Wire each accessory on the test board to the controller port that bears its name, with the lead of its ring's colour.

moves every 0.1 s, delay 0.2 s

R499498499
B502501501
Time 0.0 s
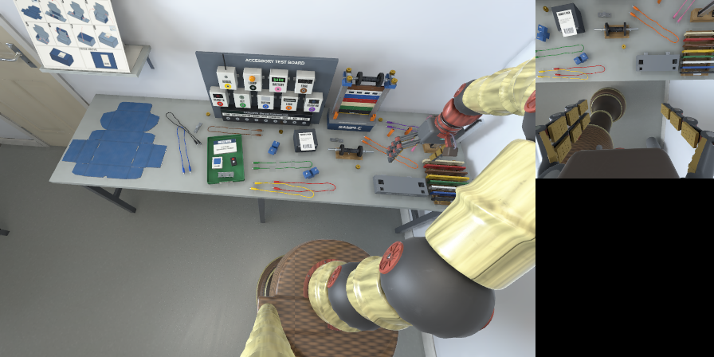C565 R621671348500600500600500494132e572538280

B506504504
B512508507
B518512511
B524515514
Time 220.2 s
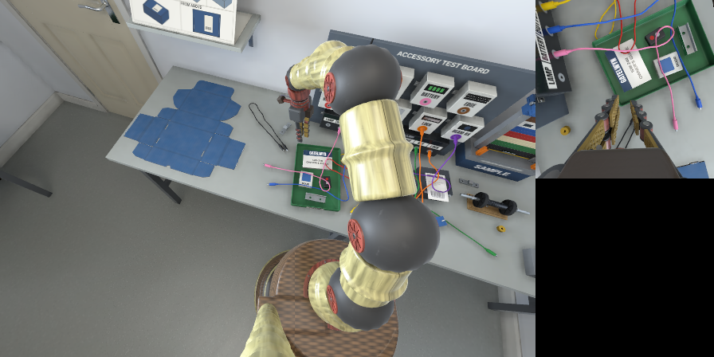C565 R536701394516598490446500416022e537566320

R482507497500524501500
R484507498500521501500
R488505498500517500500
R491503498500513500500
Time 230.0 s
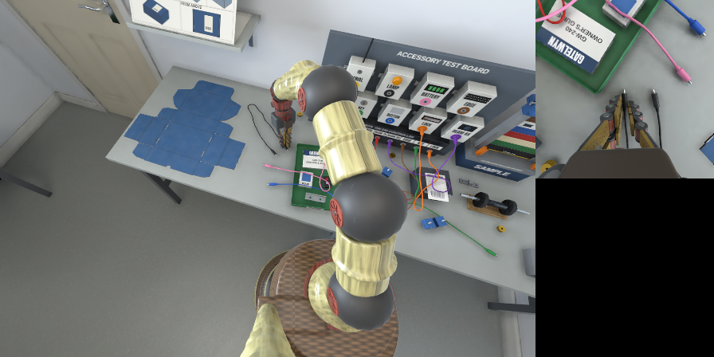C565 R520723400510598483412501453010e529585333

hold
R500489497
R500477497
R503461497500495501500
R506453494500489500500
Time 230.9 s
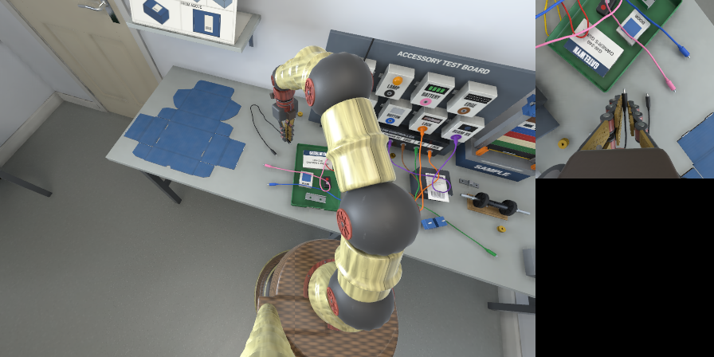C565 R522705397511598486420500440010e531572325

R512477489500474499500
R512478488500474499500
R513479489499473500500
R514481490499473500500
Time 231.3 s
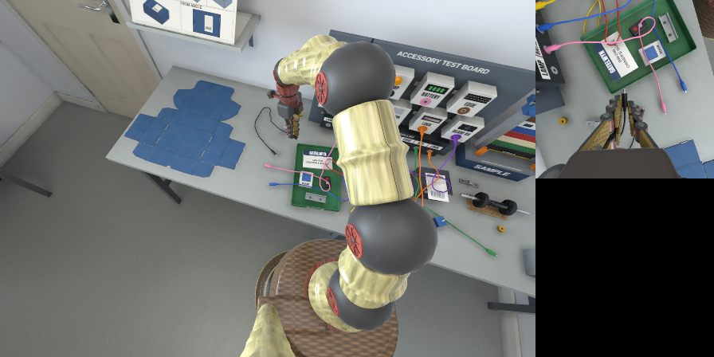C565 R526694393516598491447500415010e533562316

R515484491500474500500
R515486492500474500500
R516488494500474500500
R517490495500474500500
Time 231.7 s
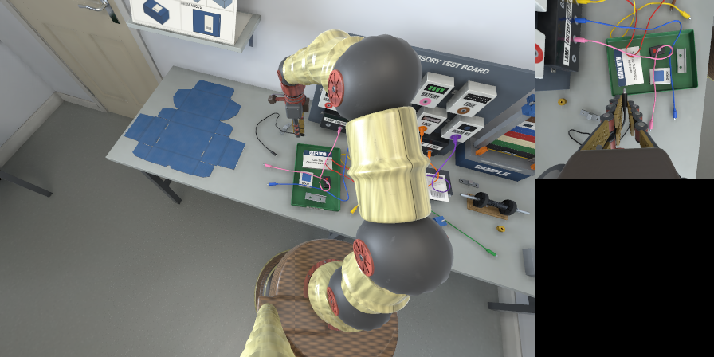C565 R532686389519598497484500401010e535555308

R518493496500474500500
R519495498500474500500
R520499500500474500500
R521501501500474500500
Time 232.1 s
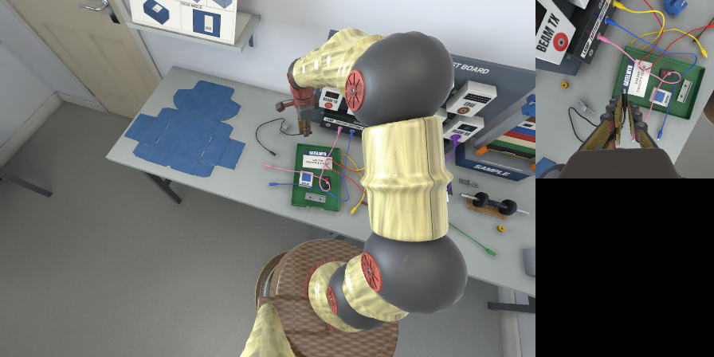C565 R537683387518598503517500401010e539550302

R522503502500473500500
R523506503500473500500
R524510505501474500500
R525512507501474499500
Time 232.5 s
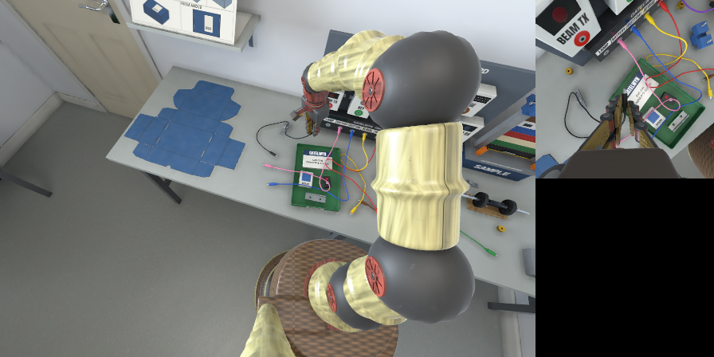C565 R547684388515598510556500417010e543549299

R526516510500474499500
R526520514500475500500
R524525518500478500500
R521527520501483500500
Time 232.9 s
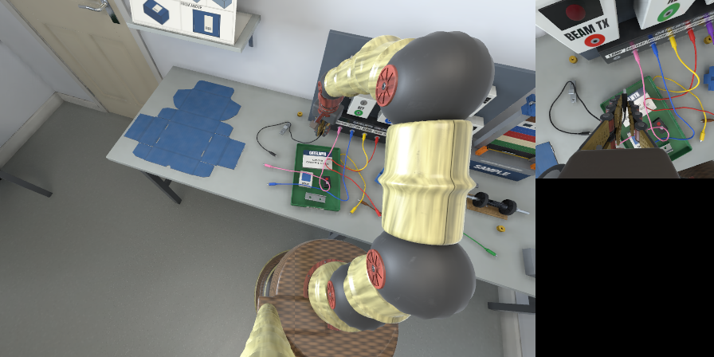C565 R555688390511598515580500440010e548551303

R516528521501489500500
R512527520501494500500
R508523518
R505517514
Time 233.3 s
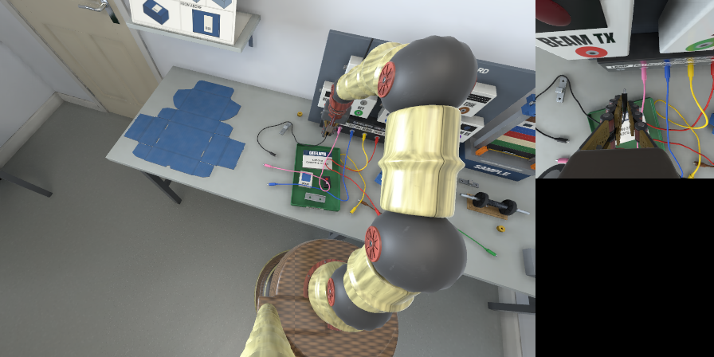C565 R565701399506598517594500466010e554559313

R503508507
hold
hold
hold
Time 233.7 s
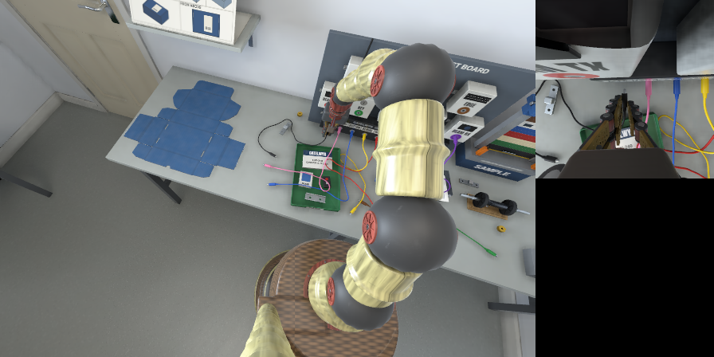C565 R567709405506598517595500468010e555566319

hold
R498498505499498500500
R497496509499497501500
R498495509
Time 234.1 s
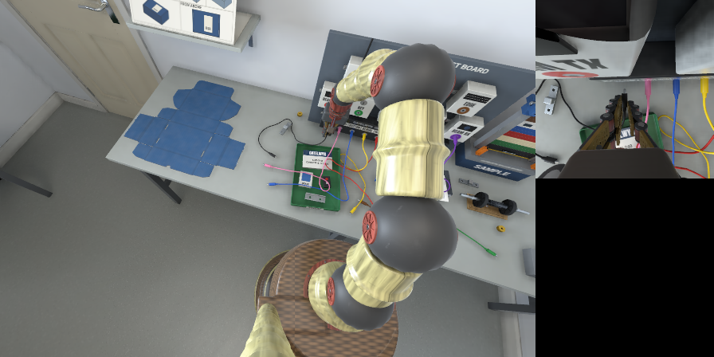C565 R568709405506598518595500468010e555566320

R501497506
R502497505
R503497505
hold
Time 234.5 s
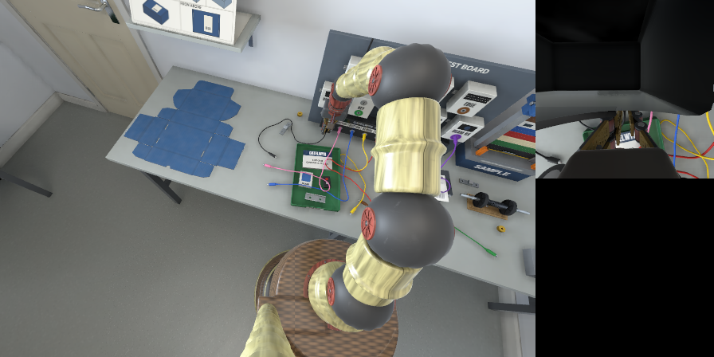C565 R567709409505598517596500471010e555567321

hold
hold
R503497505502500499500
R503496508
R504495509
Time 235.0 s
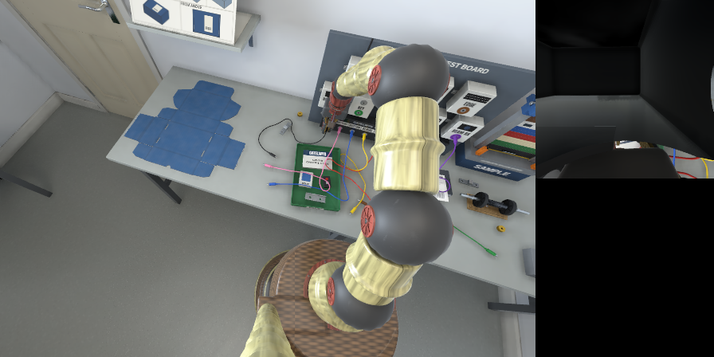C565 R567709410504599516596500471010e556568323

R504496509503500500500
R504495510
R504495511
R504495511503500499500
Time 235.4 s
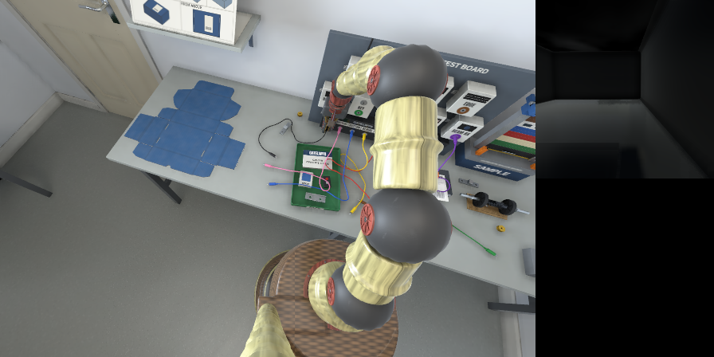C565 R568709411505599516596500471010e556569324

R504496509
R503497505503500499500
R502498501502500499500
R501499500
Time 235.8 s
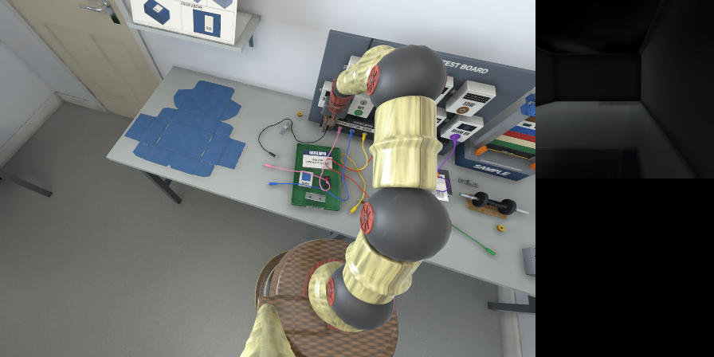C564 R568708412504599515596500471010e556569325

hold
hold
R501499499505500499500
R502500499508500498500
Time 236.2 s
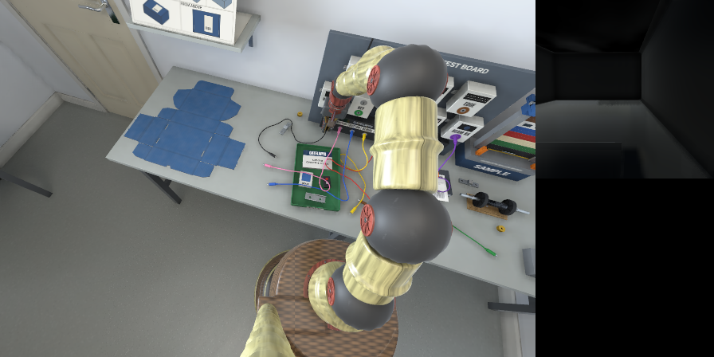C565 R568709411505599516596500471010e556568323

R502499502507500498500
R503497505503500499500
R504496509
R505496511503501500500
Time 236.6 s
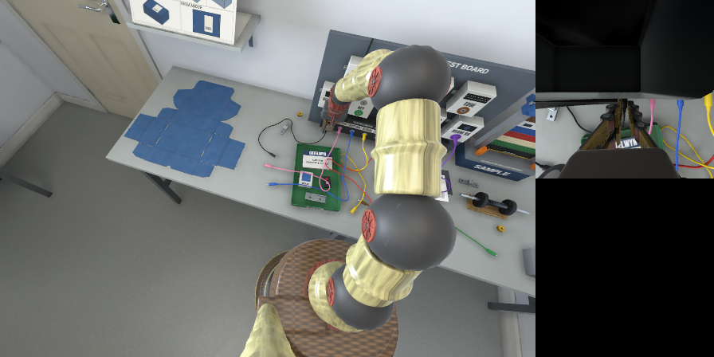C565 R568709411507597524596500472010e555567321

R505496512
R504496509503500499500
R502497503502500499500
R501498498501500500500
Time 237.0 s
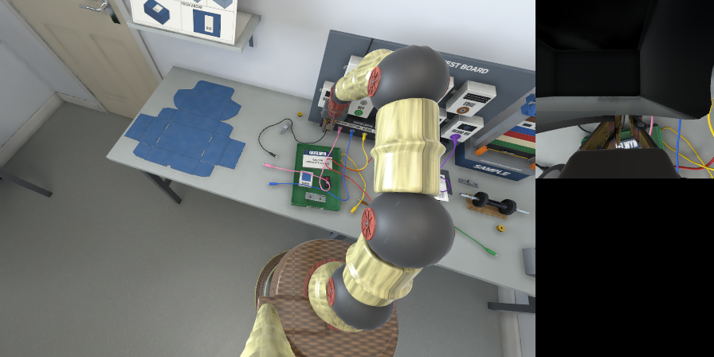C565 R568709412507597523596500471010e556568323

R500498497
hold
hold
hold
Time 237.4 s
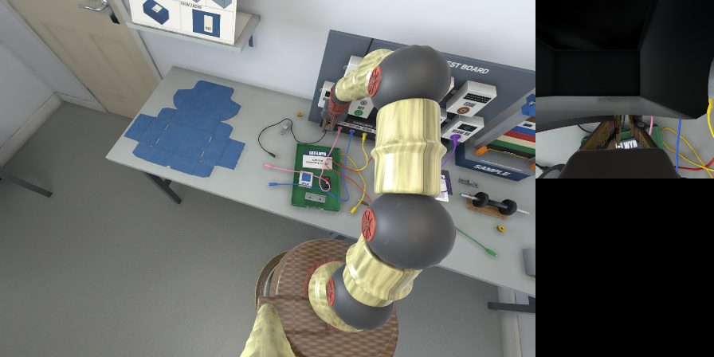C565 R568709411507597524596500472010e555567321

R501498497500501500512
hold
hold
hold
hold
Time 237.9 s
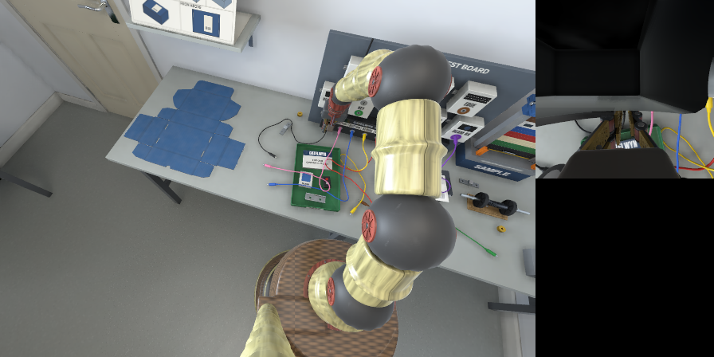C565 R568709411507597524596500471010e555567320

R500499500
R500498499
R498491492
R495483482500499500500
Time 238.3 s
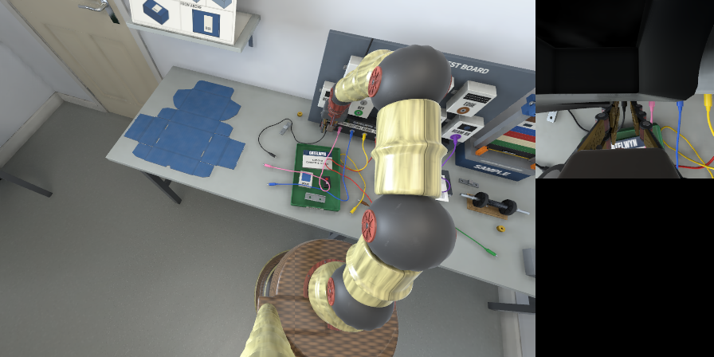C565 R568709411507597524596500471022e555567320

R489472473500495500500
R483467467499491500500
R476466468499483500500
R472471471499476500500
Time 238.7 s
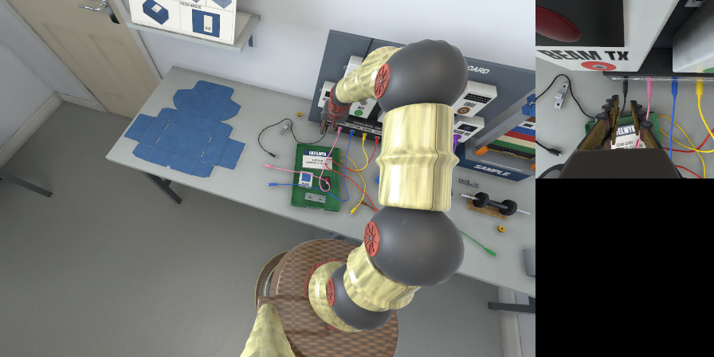C565 R564701403506597525597500475022e554561314

R470478473499473501500
R468484472498472501500
R467489471498472500500
R466491470499472500500
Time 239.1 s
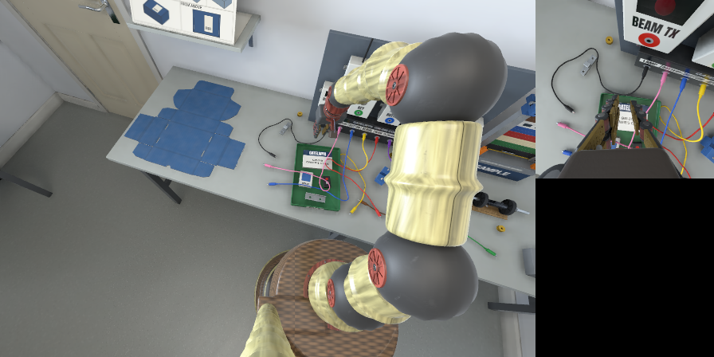C565 R554691393500597525600500503022e550550301

R465494469499472500500
R465496469498472501500
R465499469498472501500
R465501469499472500500
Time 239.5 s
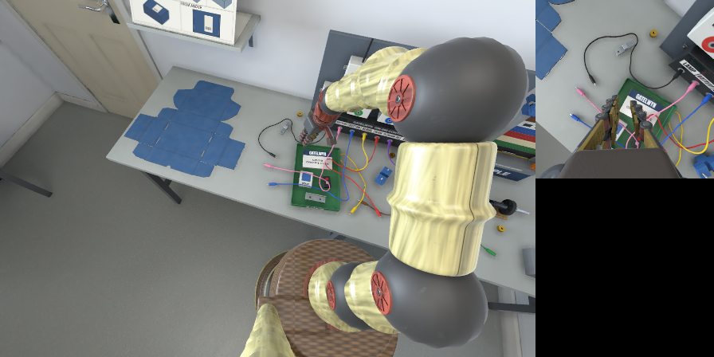C565 R538688379491597521589499546022e547546292

R466504469499472500500
R467507470499472500500
R469510472499472500500
R470514473499473500500
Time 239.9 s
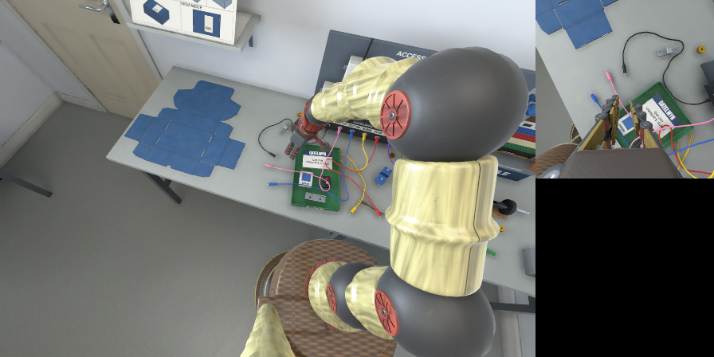C565 R525689368485598515568499574022e543544287

R472518474499473500500
R474521475499473500500
R478523479500475501500
R482523483500478501500
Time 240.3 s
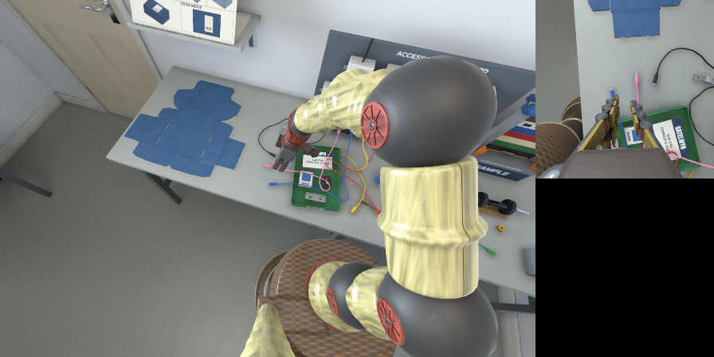C565 R512695358482598507534499594022e539546287

R487519487500484500500
R491513490500489500500
R496506494500494501500
hold
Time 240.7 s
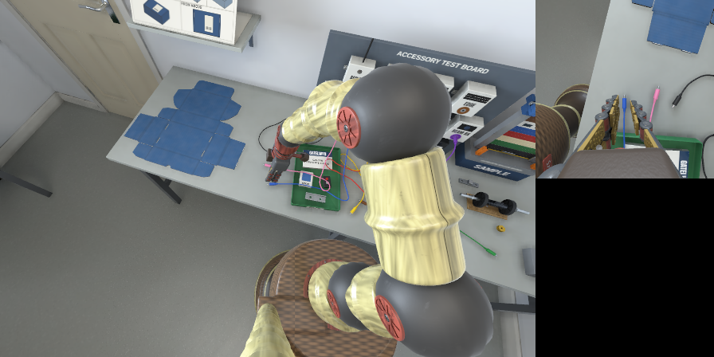C565 R504705351481598501503500600022e534552291

hold
hold
R504504500500502500500
R508511500500504500500
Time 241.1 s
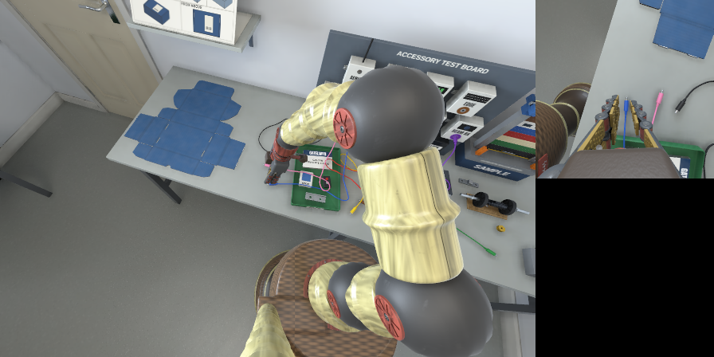C565 R503707349481598500498500600022e534553292

R512519500500506500500
R513523501500507500500
R511523501501506500500
R507521500
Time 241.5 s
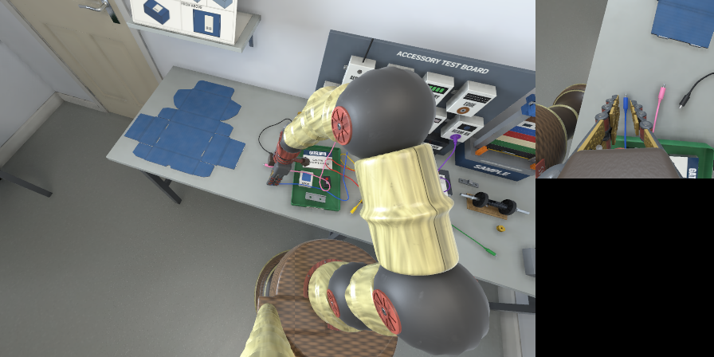C565 R506713350481598500504501600022e534555295

R503516499
R501513498
R501506499500501500500
R501502499
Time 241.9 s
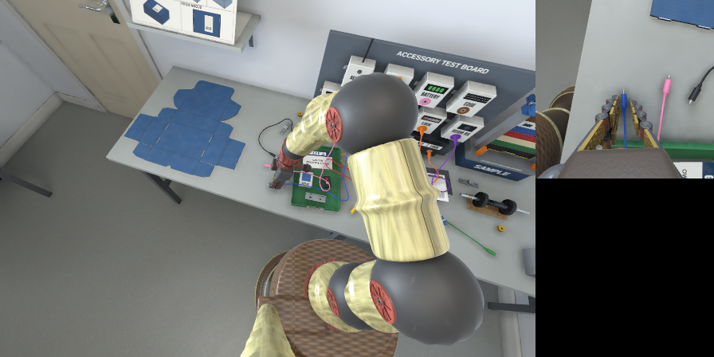C565 R509722350481598502508500600022e534561300

hold
hold
R501502498501500500478
hold
hold
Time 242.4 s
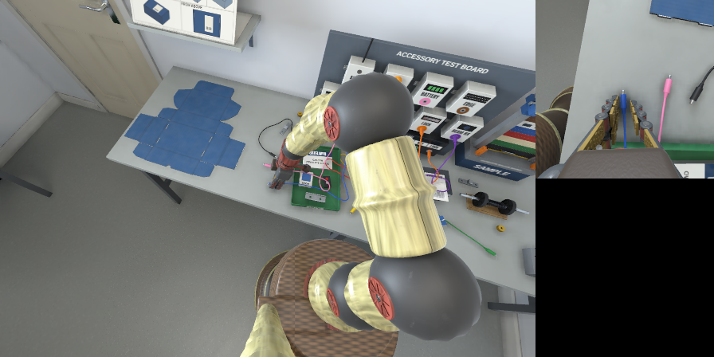C565 R509722351481598501509501600022e534562301

hold
hold
hold
hold
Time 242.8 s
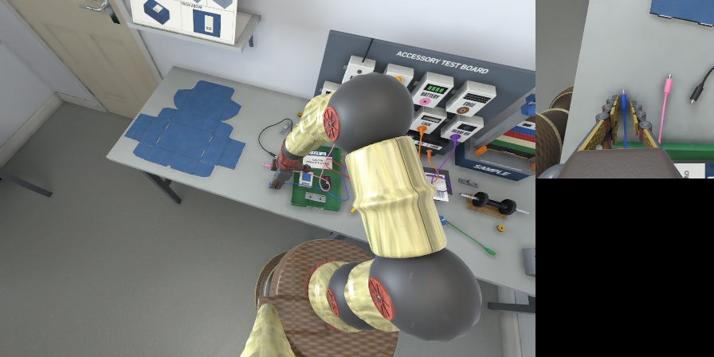C565 R509722350481598501509501600019e534562301

hold
hold
hold
hold
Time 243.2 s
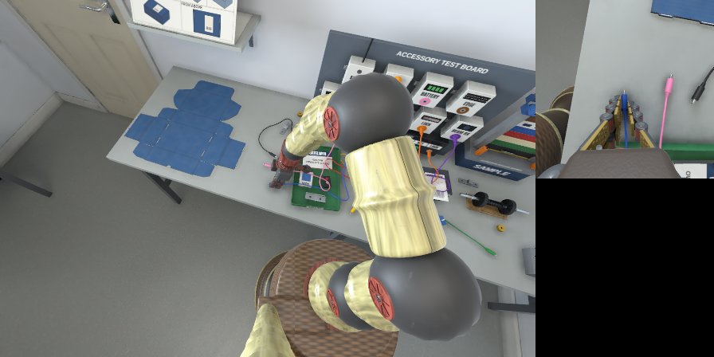C564 R509723350481598501509501600011e534562302

hold
R501490501
R501478501
R504462497500502500500
R509452493500506501500
R517444490500511502500
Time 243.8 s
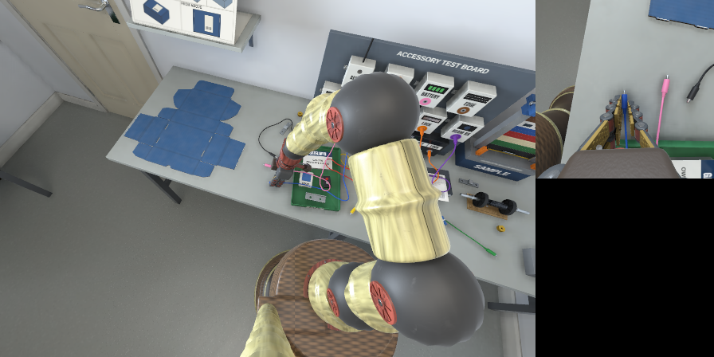C565 R509719350481598502509500600010e534560298

R524440488500514502500
R528439487499517502500
R530440486499518501500
R533442486499518501500
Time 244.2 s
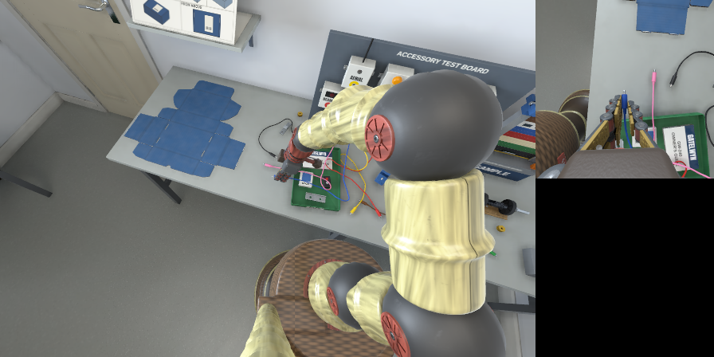C565 R513701347479598505520499598010e541546281

R536444486500518502500
R540446486500519502500
R542448487500519501500
R545449487500519501500
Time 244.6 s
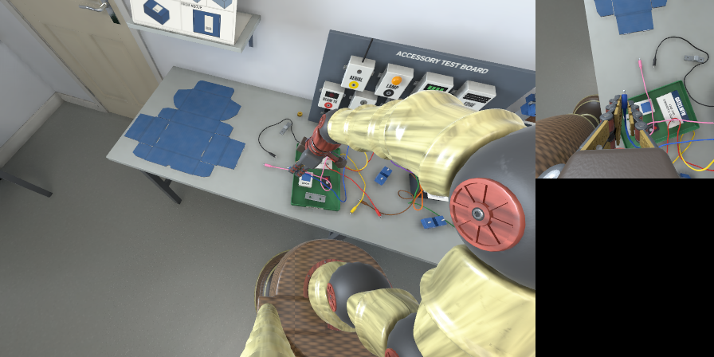C565 R526677342478597511544499590010e547535257

R546451488500518501500
R549453489500518501500
R551455491500519501500
R553457496501520500500
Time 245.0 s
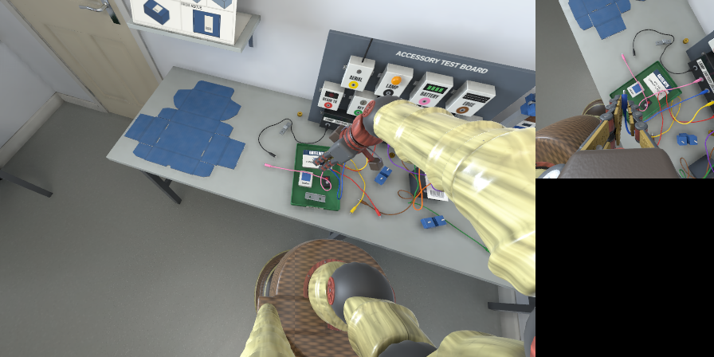C564 R545653337479596520568500573010e546532235

R556460501501521500500
R558466509501521500500
R560473518502521500500
R559483528502521500500
